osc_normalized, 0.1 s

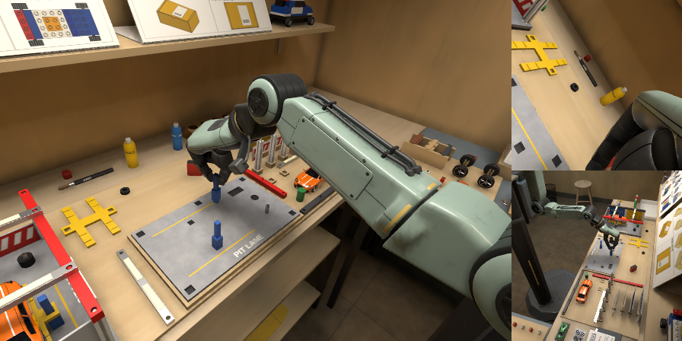R 374 -351 920, -8 -26 -96, 88 -47 5, 0, tips 19 43 148, 22 66 150, 8 54 75, -14 52 67. Base. Camera 326 148 1292, -6 -82 -57, -100 2 8

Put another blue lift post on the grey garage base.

[0.049, 0.048, 0.000, -0.003, -0.002, -0.103, 1.00, 0.000, 0.000, 0.000, 0.000, 0.000, 0.000, 0.000, 0.000, 0.000, 0.000, 0.000, 0.000, 0.000, 0.000, 0.000]
